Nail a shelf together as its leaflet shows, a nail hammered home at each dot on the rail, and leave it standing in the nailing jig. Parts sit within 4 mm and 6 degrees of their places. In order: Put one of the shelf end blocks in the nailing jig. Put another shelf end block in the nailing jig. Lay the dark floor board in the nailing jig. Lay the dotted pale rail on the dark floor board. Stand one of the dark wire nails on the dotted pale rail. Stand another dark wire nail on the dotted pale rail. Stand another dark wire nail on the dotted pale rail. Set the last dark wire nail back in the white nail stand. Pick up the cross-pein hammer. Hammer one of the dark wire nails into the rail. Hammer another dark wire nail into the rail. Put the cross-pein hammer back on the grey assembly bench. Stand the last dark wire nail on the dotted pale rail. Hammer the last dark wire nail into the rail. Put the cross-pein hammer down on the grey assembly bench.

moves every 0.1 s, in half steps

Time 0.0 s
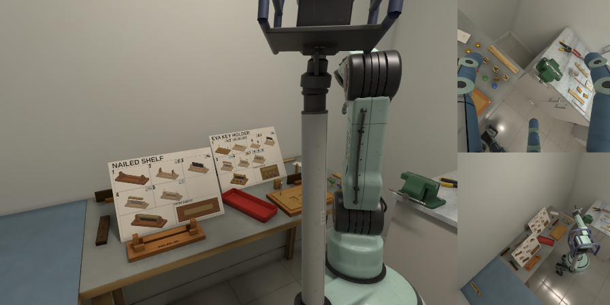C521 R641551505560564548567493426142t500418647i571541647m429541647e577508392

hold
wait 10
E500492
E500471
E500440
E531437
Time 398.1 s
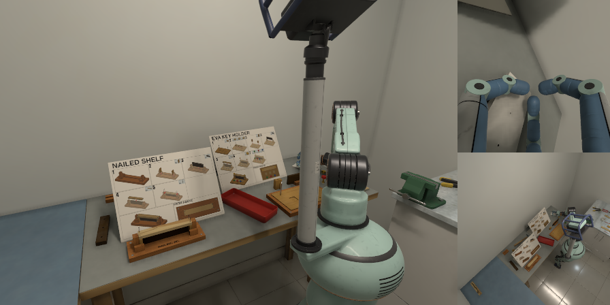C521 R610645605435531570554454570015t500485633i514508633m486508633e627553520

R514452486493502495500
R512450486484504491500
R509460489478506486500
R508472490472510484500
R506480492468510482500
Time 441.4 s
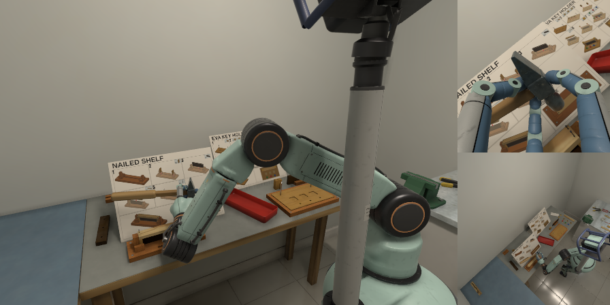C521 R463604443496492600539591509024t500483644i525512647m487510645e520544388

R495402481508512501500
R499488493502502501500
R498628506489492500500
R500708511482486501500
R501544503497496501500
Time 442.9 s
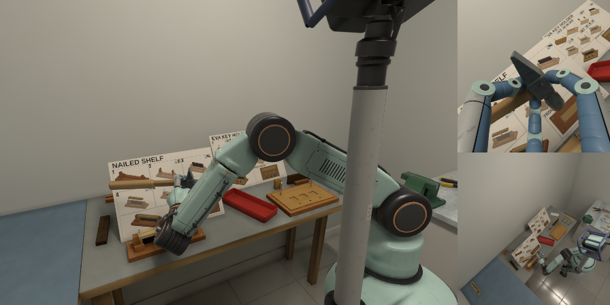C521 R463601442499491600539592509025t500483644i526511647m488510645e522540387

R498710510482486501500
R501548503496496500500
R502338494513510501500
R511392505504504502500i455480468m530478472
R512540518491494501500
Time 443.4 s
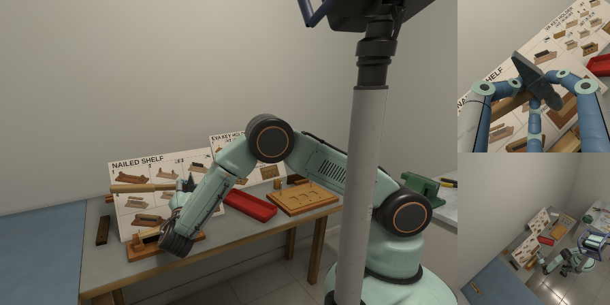C521 R464606444496495600539592506025t500483644i525512647m488510645e521541387

R502578516492492499500
R498528506
hold
hold
hold
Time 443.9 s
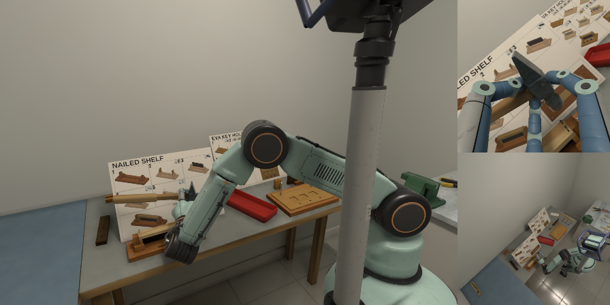C521 R464613445494497600539592505025t500483644i525512647m487510645e519545388

hold
R497440486507506499500
R494388474516512498500
R496412479513510501500
R499492493502502501500
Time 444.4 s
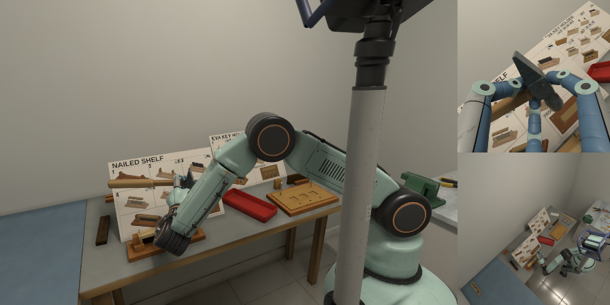C521 R463598441499490600540591509025t500483644i525513647m487510645e522540386

R500630506489492500500i458478469m532479471
R502708512482486501500
R499546502497496501500
R497328492515510500500
R503334493513512501500t500526484i457478468
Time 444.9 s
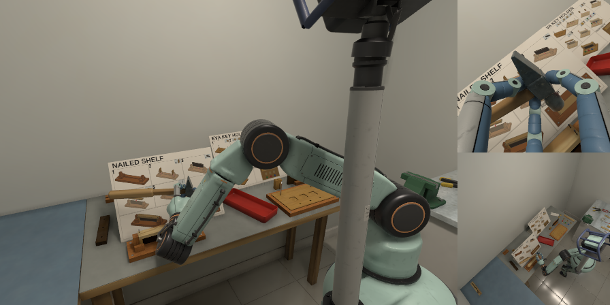C521 R463601442499490600540591509025t500483644i525512647m487509645e520544387

R505454498504504502500
R498626506491492501500
R499710508482486501500
R501542503496496500500
R500330494515510500500
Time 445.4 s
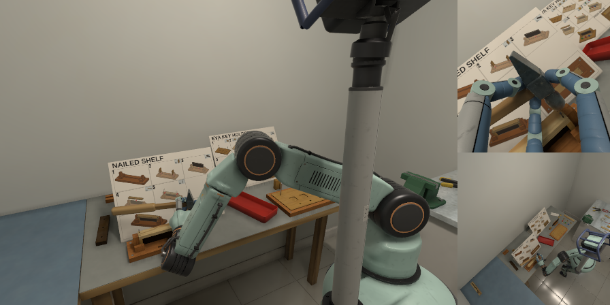C521 R462613442496493600540591508025t500482644i526511647m488509645e516551387

R504330491513512501500
R503458497502504501500
R498626506491492501500
R498712510482486501500
R501546503496496500500
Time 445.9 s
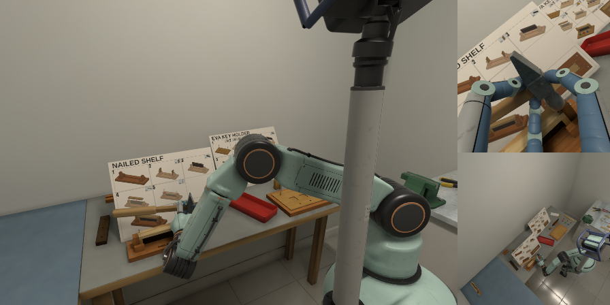C521 R462625443494497600540591505025t500481645i527509647m489508644e516554387

R501328492515512500500
R504330491514512502500
R503460497502502501500
R497628507489492500500
R498710510482486501500
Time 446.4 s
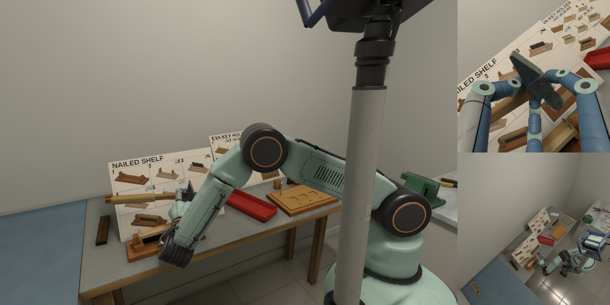C521 R463618442496496600540591506025t500482644i526511647m488510645e518547386

R499538502497498501500
R501330492515512500500
R506330492513510501500
R503460497
R497628507491492501500
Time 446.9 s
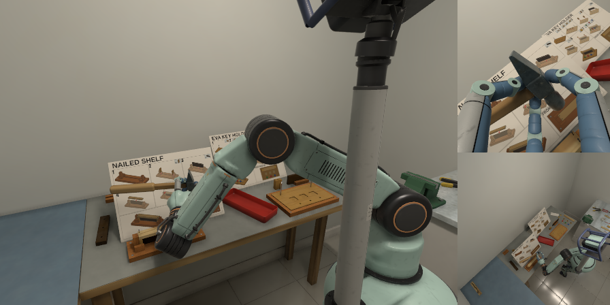C521 R463604442499491600540591509025t500482644i526510647m488509644e521542386

R498712510482486501500
R501546503496496500500
R501332492515510500500
R504328491513512501500
R503456497502504501500
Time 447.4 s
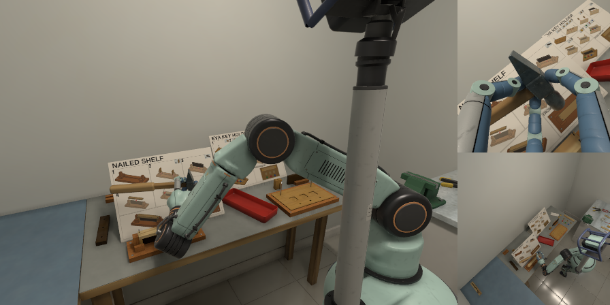C521 R464599441499491600540591509025t500482644i527510647m489509644e521541386

R498626506489492500500
R498710510482486501500
R501546503497496501500
R501330492515512500500
R504332491513512501500
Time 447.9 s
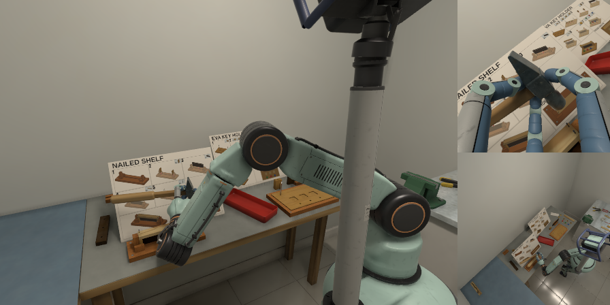C521 R463602441499491600540591509025t500482644i527509647m489509644e519546386

R503456499
R497626507491492501500
R498710510482484501500
R502544501496496500500
R502342494513510499500
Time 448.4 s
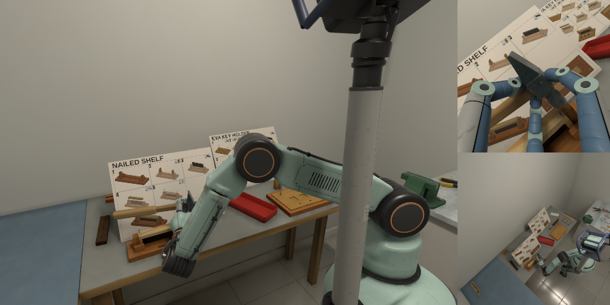C521 R462615442496494600540591508025t500482644i527509647m489510644e516553387

R508380506504506500500
R511524520488494502500
R501560518491492501500
R500526506
hold
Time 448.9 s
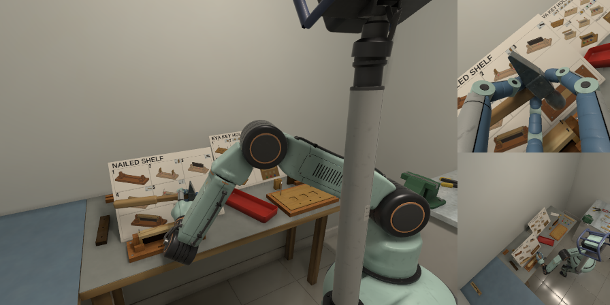C521 R464613445494497600540591505025t500482644i527510647m489510644e519545388

hold
hold
hold
R492446488498510504500
R488402478495520507500
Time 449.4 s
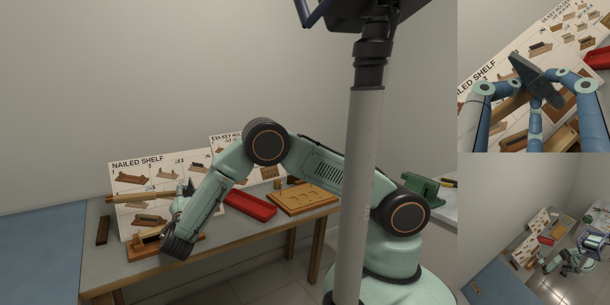C521 R463606443499498600539592503025t500482644i527510647m489510644e520543388

R492426482496516505500
R498496495497504503500
R500630506490492502500
R502708510484486502500
R502544501498496499500
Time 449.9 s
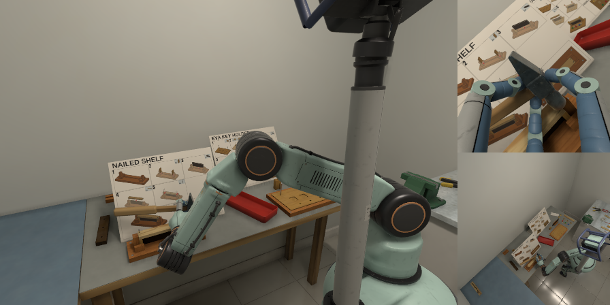C521 R462626443498505600538593496025t500481645i528508647m489509644e516552387

R499334493513510499500
R503334493511510500500
R503454497502504501500
R498628506491492501500
R499710508484486502500
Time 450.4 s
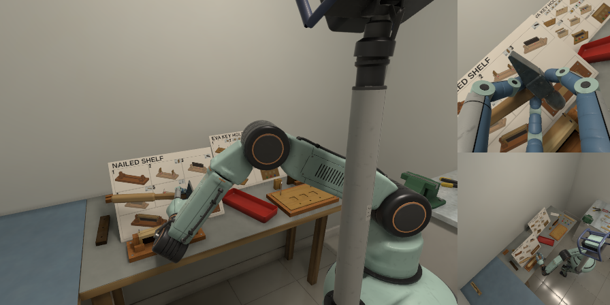C521 R463619443499504600537593496025t500482644i527510647m489510644e519545387

R502544501497498501500
R500330494513510499500
R503332493511510500500
R503456497
R498628506491492501500
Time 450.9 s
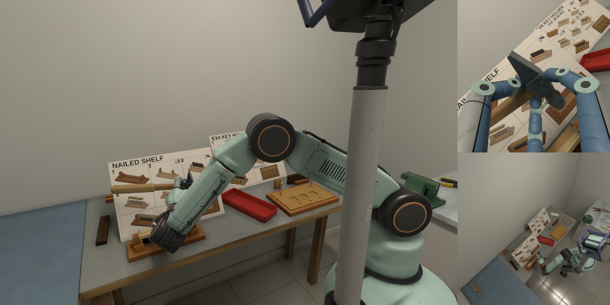C521 R463602442504500600537593499025t500482644i527509647m489510644e522541386

R499710508484486502500
R501546503497498501500
R500330494513510499500
R503328493511510500500
R503456497502504501500
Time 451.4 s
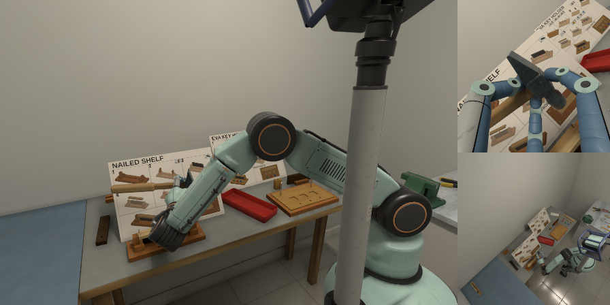C521 R463601442504500600537593499025t500482644i528508647m490510644e522540387

R498630506491492501500
R499710508486486503500
R502538501497498501500
R500328494513510499500
R503330493511510500500
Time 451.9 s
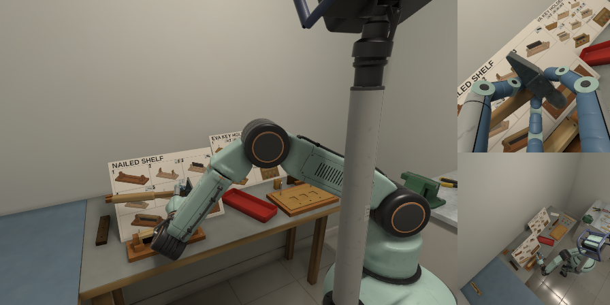C521 R463603442503500600537593499025t500482645i528508647m490510644e520544387

R503456497502504501500
R496628505491492501500
R499710508486486503500
R501544503497498501500
R500332494513510499500
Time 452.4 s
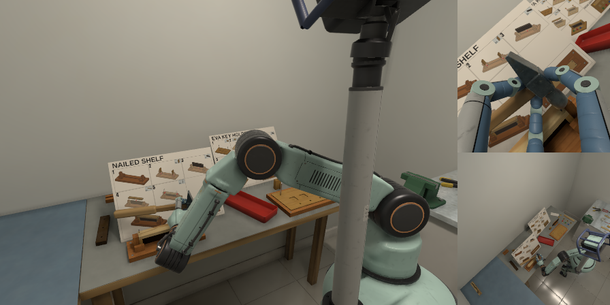C521 R462616443500503600537593497025t500482644i529508647m491510644e517551387

R503332493511510500500
R503452497502504501500
R498626506491492501500
R499712508484486502500
R501542503497498501500
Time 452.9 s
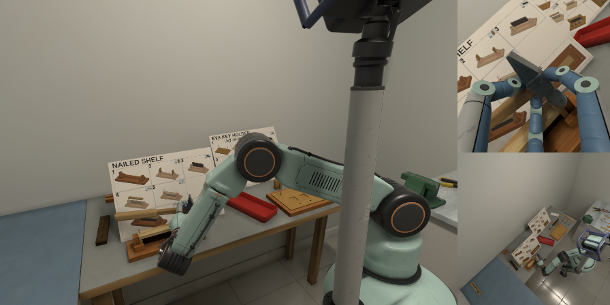C521 R462627443498506600537593495025t500480645i529505646m491508643e516553387

R499326493513510499500m529478471
R503332493511510500500m527478473
R503458497
R498628506491492501500
R499708508484486502500
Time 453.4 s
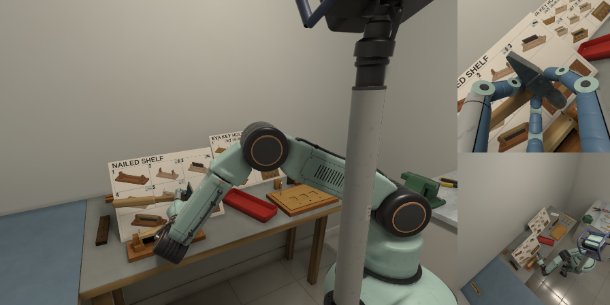C521 R462620443499505600537593496025t500482644i529508647m491510644e519546387

R502538501498498499500
R502340494513510499500
R512370507504504502500
R519500521490494502500
R511546520491492501500
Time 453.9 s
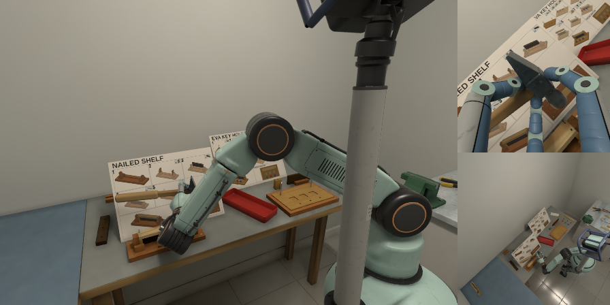C521 R465611445499506600537593495025t500482644i529508647m491510644e522541388

hold
hold
R503498499
hold
hold
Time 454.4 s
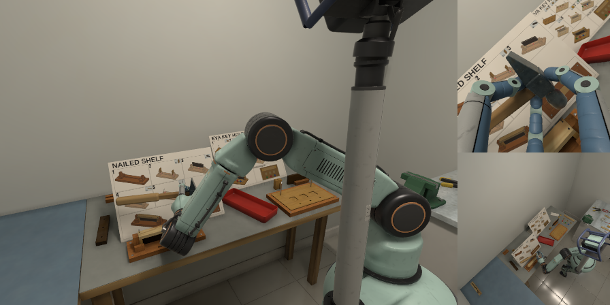C521 R465611446498506600537593495025t500482644i528508647m491510644e522541389

hold
R500498500
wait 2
R481452503514508508500
R467414506527514513500m529479472
R477434503520510510500
R493498501
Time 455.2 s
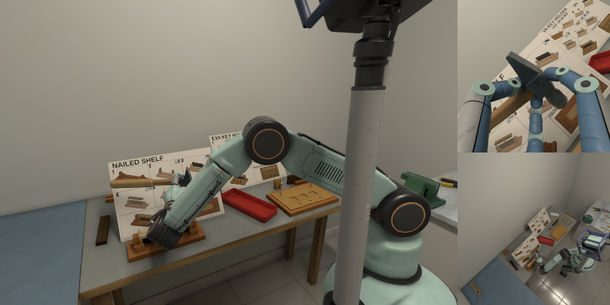C521 R460599446505494600531595504025t500482644i529508647m491510644e520543389

R500628504492490503500
R503710508484484502500
R500544500497496501500
R499332493513510499500
R503332493511510500500m527477473
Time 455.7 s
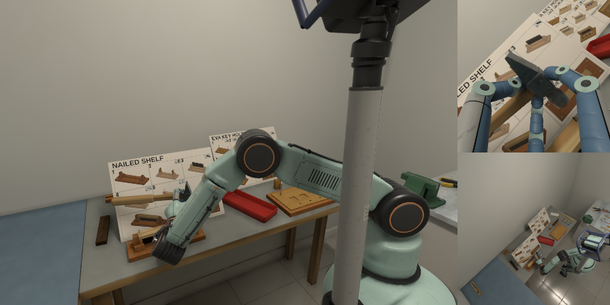C521 R460608447502495600531595505025t500483644i530507647m492511643e518547389

R505454498502504501500
R498628506491492501500
R499710508484486502500
R502544501497498501500
R500330494513512499500
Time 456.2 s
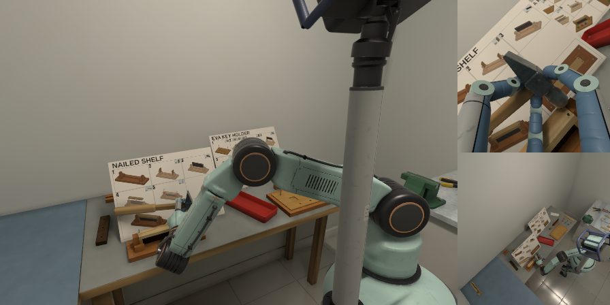C521 R460621447500498600530595502025t500482644i530506647m492511643e515554389

R503332493511510500500
R503458497502502501500
R496628505491492501500
R499710508484486502500
R502546501497498501500
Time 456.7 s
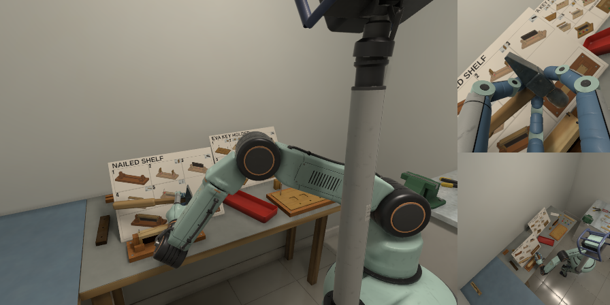C521 R460625447498500600530595501025t500482644i530507647m492511643e515556389

R500330494513512499500
R503330493511512500500
R503454497502502501500
R498626506491490501500
R499710508487486501500
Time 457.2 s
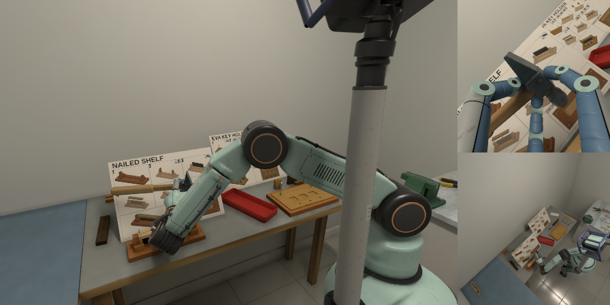C521 R460612447501497600530595503025t500482644i530506647m492511643e517549389

R502544501498498499500
R500332494512512498500
R503332493511512500500
R503452497504504502500
R498628506491490501500
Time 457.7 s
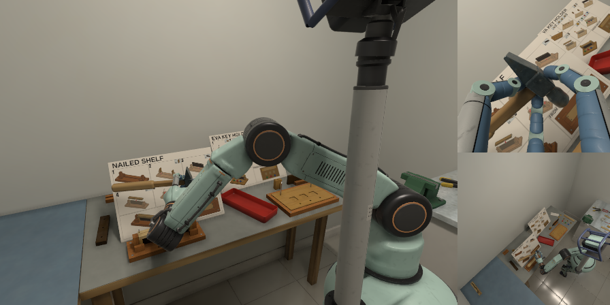C521 R461602446504494600531595505025t500482644i530506647m492511643e520545389

R499710508484486502500
R502542501497498501500
R500332494513510499500
R503330493511510500500
R503454497502504501500
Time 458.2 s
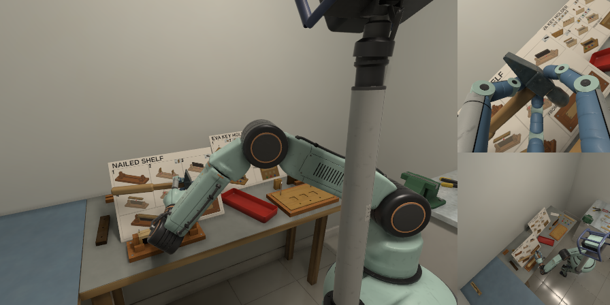C521 R461601446504494600530595505025t500482644i530506647m493511643e520544389

R498628506491492501500
R499710508486486503500
R501546503497498501500
R499328493512512498500
R503328493511510500500
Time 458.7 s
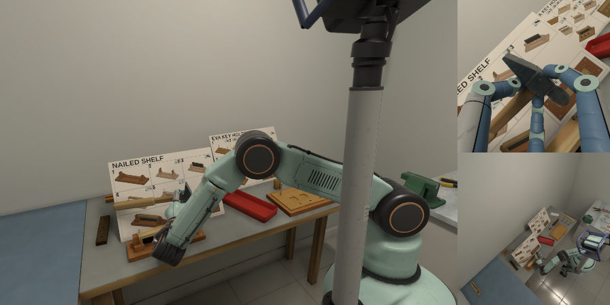C521 R460608447503495600531595504025t500482644i531505647m494511643e518548389

R505458498
R498626506491492501500
R499710508484486502500
R502546501497498501500
R503336493511510500500
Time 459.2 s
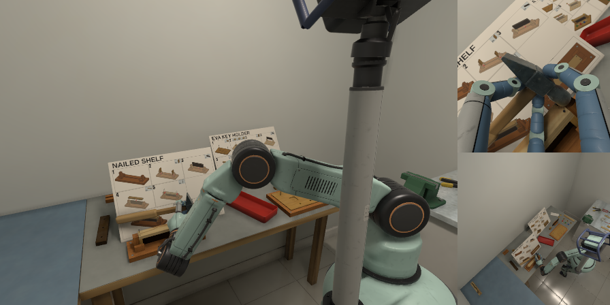C521 R460623447500498600531595502025t500483644i532505647m494512642e515556389

R526380489504504502500
R542522492491494501500
R528560496492492499500
R509526499497498501500
hold
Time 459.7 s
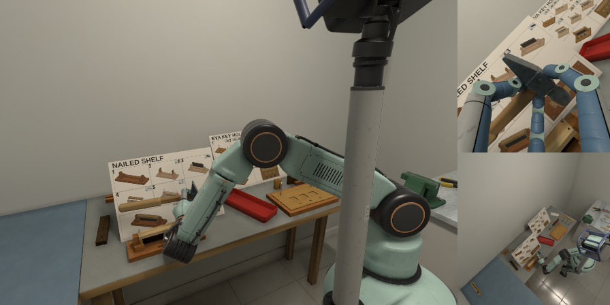C521 R466614445498500600530595501025t500483644i531505647m494512643e519545389

Rt500525485m524476474
hold
hold
R471446507510506513500
R449400513517514522500
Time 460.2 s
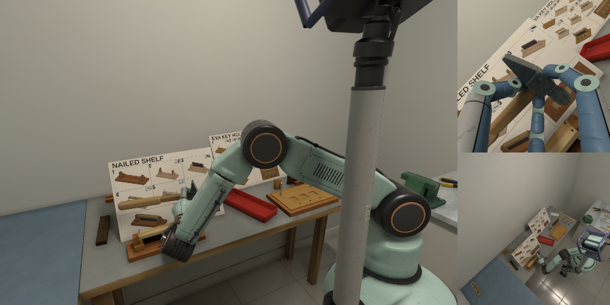C521 R464610446501497600526596503025t500483644i531505647m494512643e519545389

R465426511512510518500
R490496504503502508500
R501630503492490503500
R502708505486484503500
R499548502496496500500
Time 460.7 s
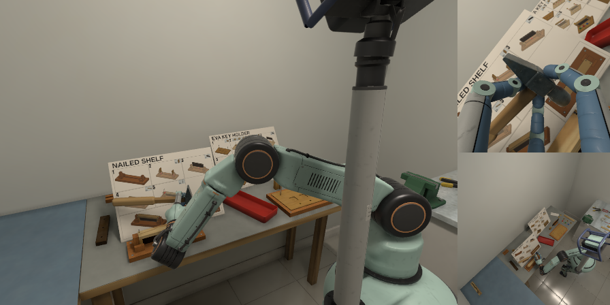C521 R459625448500498600518598502025t500483644i531505647m494512643e514559390

R498330495512510498500i451485467
R505326493511512500500t500527483i451486468m524477475
R507454499502504501500
R498628504491492501500
R498710506486486503500
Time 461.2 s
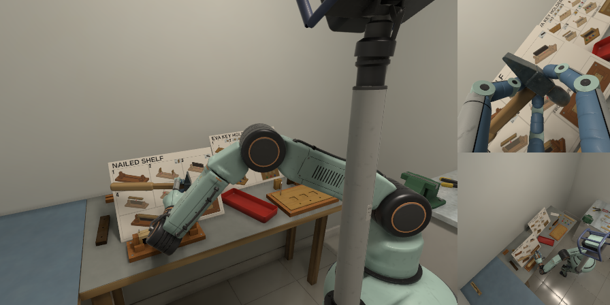C521 R459612448503496600518598504025t500482644i531505647m493511643e516552390

R500540500498496499500
R500328496513510499500
R502328494513512501500
R505458498502504501500
R498626504491492501500
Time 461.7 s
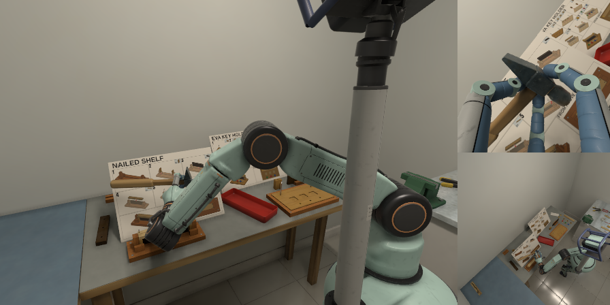C521 R460602448505493600519598506025t500483644i532505647m494512643e519547389

R500710506486486503500
R502544501497498501500
R500330496512512498500
R502326494511510500500
R503456497
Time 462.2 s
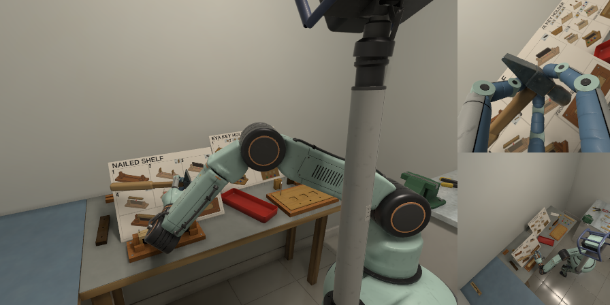C521 R460601448505493600518598506025t500483644i532504647m494512642e519546390

R497628503491492501500
R498710506484486502500
R502542501497496501500
R502326496513512499500
R504332495511512500500
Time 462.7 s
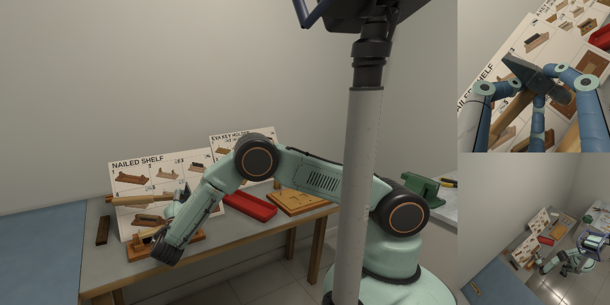C521 R459609448504494600519598506026t500483644i532504647m495512642e517550390

R503456499502504501500
R497628503491492501500
R500710506486484503500
R502548501497496501500
R500328496513512499500
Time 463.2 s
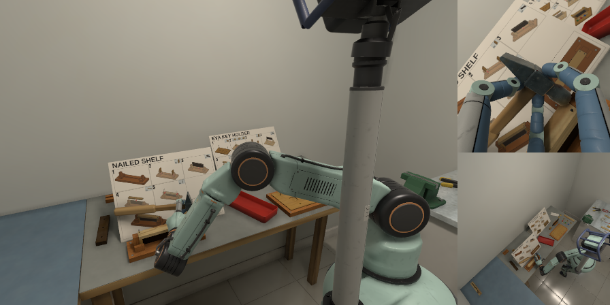C521 R459623448500497600518598503026t500483644i532503646m496512642e514558390

R502326494512512498500
R503452497502504501500
R498628504490492502500
R500710506486486503500
R502542501498496499500
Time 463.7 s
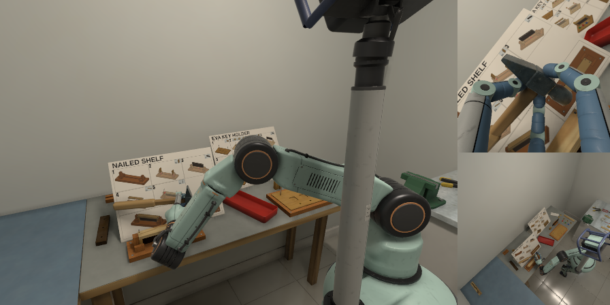C521 R459625448500498600518598502026t500483644i532504647m495512642e514559390

R500334496512510498500
R502328494511512500500
R503454499504504502500
R497628503493492501500
R500712506486486503500
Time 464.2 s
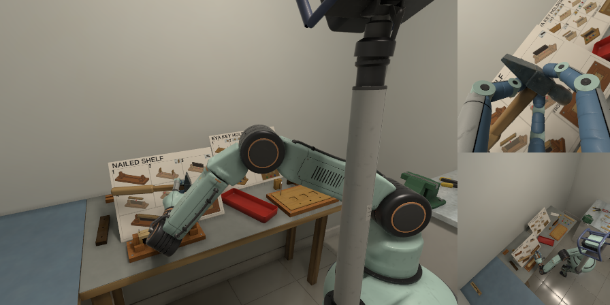C521 R459613448503495600518598504026t500483644i532504647m495512642e516552390

R502540501497496501500
R509338495512510498500
R547378487504506502500
R579522487490494502500
R558558492491492501500
